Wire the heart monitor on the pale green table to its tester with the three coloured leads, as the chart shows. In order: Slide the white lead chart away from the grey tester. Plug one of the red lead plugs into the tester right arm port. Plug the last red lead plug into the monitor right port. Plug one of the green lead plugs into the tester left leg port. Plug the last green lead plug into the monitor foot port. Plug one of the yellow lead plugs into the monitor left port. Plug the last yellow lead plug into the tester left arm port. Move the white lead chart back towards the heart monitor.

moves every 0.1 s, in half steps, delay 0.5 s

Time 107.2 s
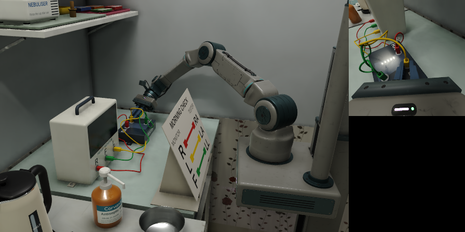C522 R448646599447555436423500564013e536566588

hold
hold
hold
R500500500500500500519
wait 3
R501498502502500499500
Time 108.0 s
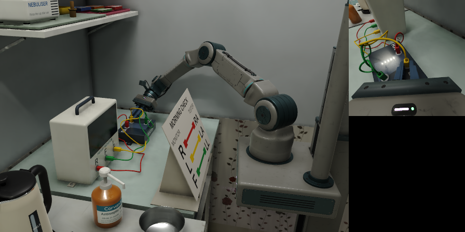C522 R448646599447555436423500564013e536566588

R505492506505500496500
R512486514509500492500
R519478526517500486500
R524466535525498479500
R527446532528494474500
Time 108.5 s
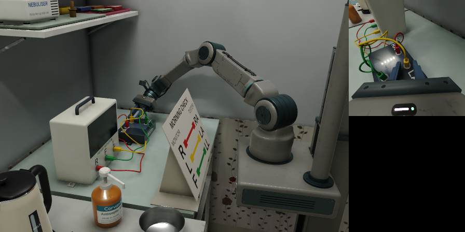C522 R448646599447555436423500564032e536566588

R528426524527490473500
R524406506524486472500
R522396489521482475500
R522392471518478475500
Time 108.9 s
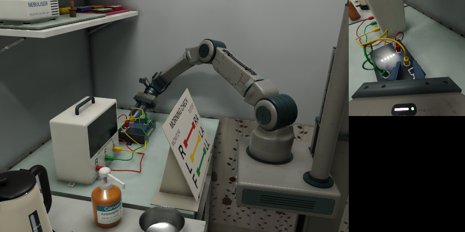C522 R451644602450562439423500564032e536562586

R527396457515478474500
R529404442515478474500
R532416426515480477508
R535430411513482478500
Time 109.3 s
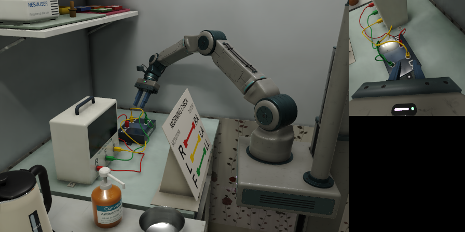C522 R456630607466579450420503559032e534552578

R537442404510484481500
R537450398509484482500
R536454397510486484500
R536458394510486484500
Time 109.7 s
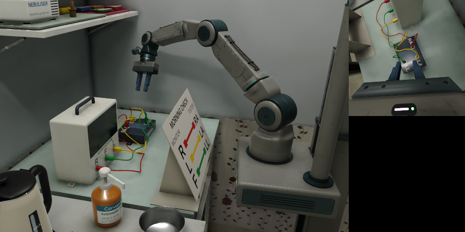C522 R461610599487589457413510548032e532540566

R536458394510486484500
R538458395509486482500
R536456397509486482500
R536458397510488484500
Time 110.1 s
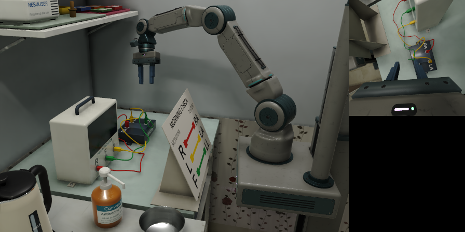C522 R468597581503593464410518539040e536527551

R535458398510488484500
R536458397508486485500
R536464397507486484500
R539480394508488485500
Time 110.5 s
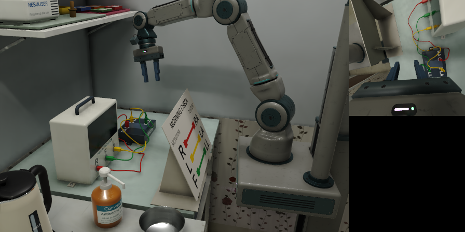C522 R476589560516595472409525532040e543517536

R539500394507490486500
R538522405507492489500
R533534421504494492500
R527538439503496495500
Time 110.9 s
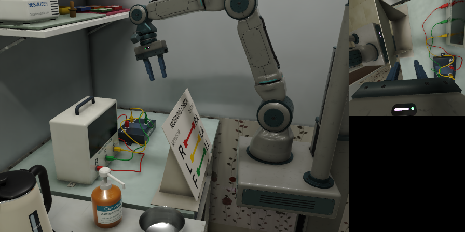C522 R484579537530594482409534525040e552511524

R520532452
R514524470
R509514482499498498500
hold
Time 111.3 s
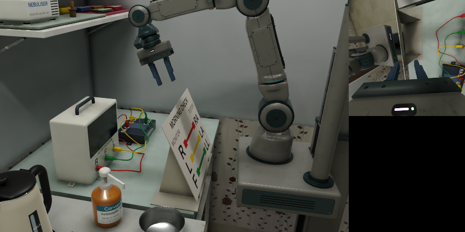C522 R491579519538592488411540521040e556509518

R500502497500500500500
hold
hold
R500502500
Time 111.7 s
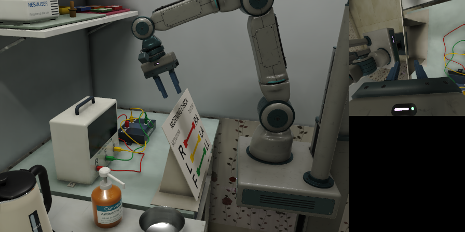C522 R496586508541591491411542521040e558509516

R504510499
R510524497
R517540496
R522550495500500500482
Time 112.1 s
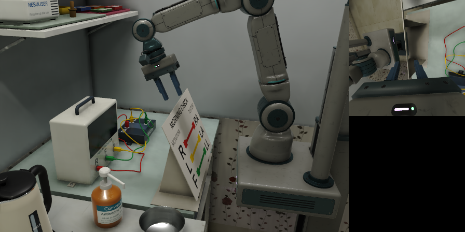C522 R496587508541591491411542520040e558509516

R522548495
R517540496
R513526497
R507516499
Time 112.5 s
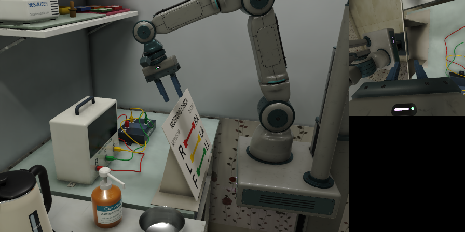C522 R497589508541591491411542520040e558508516

hold
hold
R500500500
R500500500500500500478
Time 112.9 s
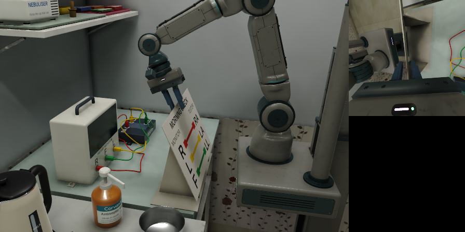C522 R502599506541591491412542520022e558508515

hold
hold
hold
R501498502
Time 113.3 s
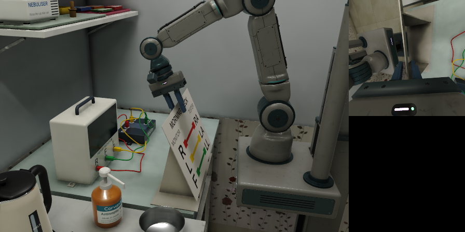C522 R502600506541591491411542520022e558508515

R501494502
R500492500
R502492499
hold
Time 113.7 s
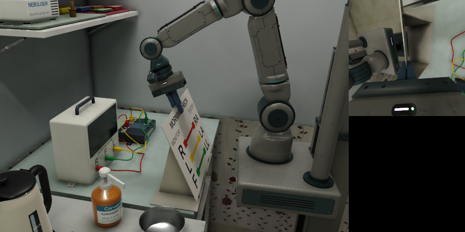C522 R502600506541591491412542520002e558508515

hold
hold
R492492506
R485486513500498500500
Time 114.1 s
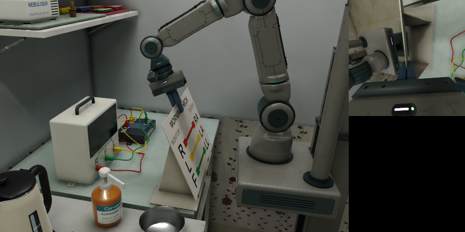C522 R502599506541591491411542520002e559508515

R471486524500496500500
R460488533499494498500
R451494541499494498500
R449500542500492500500
R452502540500492500500e458518522
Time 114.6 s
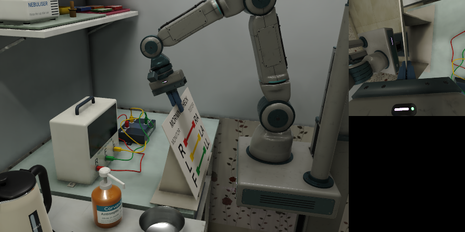C522 R502599507541591491411542520002e559508515

R457504536500494500500
R468510530500496500500
R479516518
R489514509
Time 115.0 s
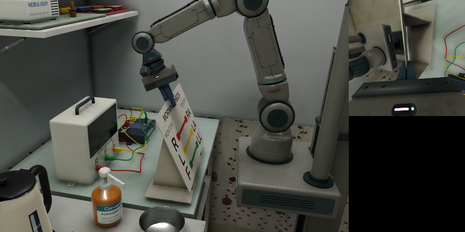C522 R493597514541591492411542516002e550511518

R494510505
hold
R500502500
hold
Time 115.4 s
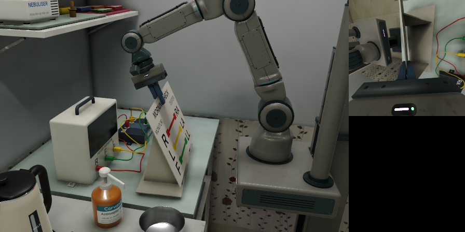C522 R486598520541591494410542513002e545514521

hold
R500502500500500500540
R502502499500500500540
R502500499500500500535
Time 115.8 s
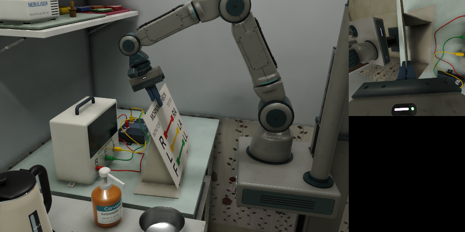C522 R484600521541591494410542513002e543515521

R500498500
R496492501
R491482502
R484462503
R474440503
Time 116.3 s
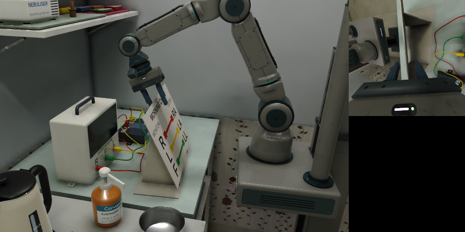C522 R484600521542591494410542513045e542515521

R470422504501500504500
R474410503503500513500
R484406503504500520500
R493408501503500526500
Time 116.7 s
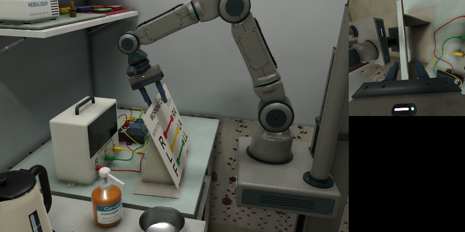C522 R483598521542591494410542513045e542515521

R498422501503500526500
R500436500502500522500
R500454500503500516500
R498470501502500509500
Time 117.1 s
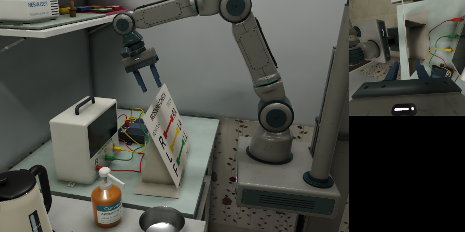C522 R478582522536593495408536513045e543514521

R498484501501500504500
hold
R500500500
hold
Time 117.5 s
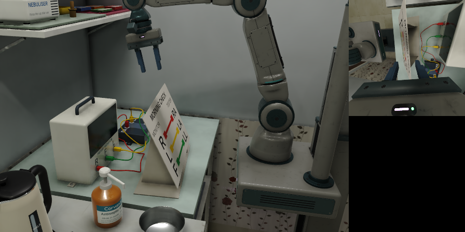C522 R477566522519598497403520514045e554510518

hold
R500500500501500502540
R500500500501500502540
R500498500500500500540
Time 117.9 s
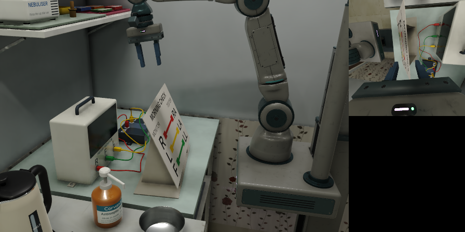C522 R477564522517598498403518514045e555509518

R500500500500500500525
hold
hold
hold
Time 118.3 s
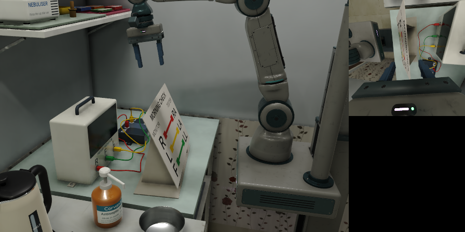C522 R477564522517599498402517514079e555509518

hold
hold
hold
hold
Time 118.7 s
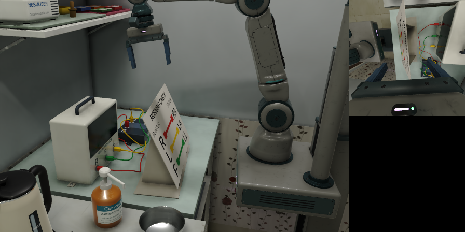C522 R477564522517599498402517514110e556509518

hold
hold
hold
hold
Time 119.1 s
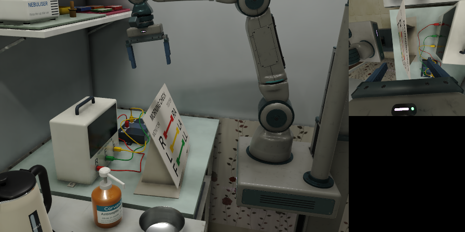C522 R477564522517599498402517514110e556509518

hold
hold
hold
hold
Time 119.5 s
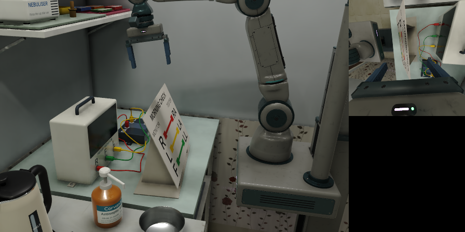C522 R477564522517599498402517514110e556509518

done
